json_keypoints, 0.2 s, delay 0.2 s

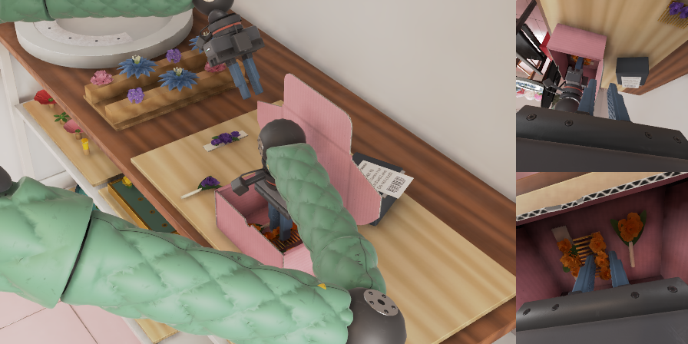R 723 -125 846, -1 0 -100, 13 99 0, 23. L 826 71 1031, -8 -64 -76, 99 -12 0, 19. Base. Camera -134 -1007 1945, 53 58 -61, 74 -67 0
{"right": {"points": [724.0, -124.9, 966.3, 720.5, -146.5, 846.3, 726.2, -103.9, 846.2]}, "left": {"points": [835.7, 148.1, 1122.1, 845.4, 68.7, 1030.5, 806.4, 73.6, 1030.6]}, "base": [0.0, 0.0, 0.000]}

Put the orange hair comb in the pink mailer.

{"right": {"points": [723.7, -124.8, 953.1, 719.6, -151.9, 833.2, 726.3, -98.4, 833.0]}, "left": {"points": [835.3, 148.3, 1122.3, 845.0, 68.9, 1030.8, 806.1, 73.7, 1030.9]}, "base": [-0.1, 0.0, 0.000]}
